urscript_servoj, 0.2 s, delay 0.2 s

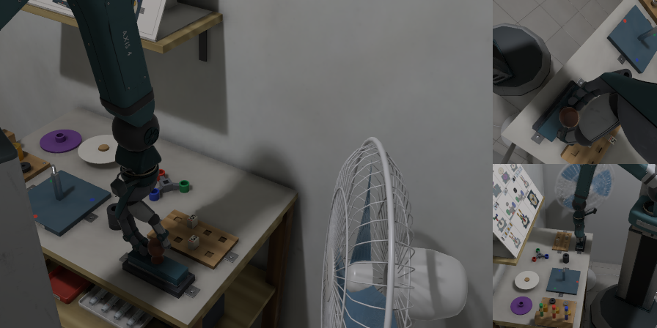R joints 76 49 121 10 -96, 118 -365 79, -56 -21 -80, 75 28 -60, 44, tips 15 17 124, 24 76 125, 6 76 125. Torso joints 777. Camera -525 -35 785, 62 -52 -59, -62 -79 4
servoj([1.3185, 0.8526, 2.1131, 0.1730, -1.6790])
rq_move(138)
set_thumb([0.015, 0.017, 0.124])
set_index([0.024, 0.076, 0.125])
set_middle([0.006, 0.076, 0.125])
set_torso([0.777])

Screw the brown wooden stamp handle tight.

servoj([1.3382, 0.8259, 2.2306, 0.0822, -2.6532])
rq_move(137)
set_index([0.024, 0.076, 0.126])
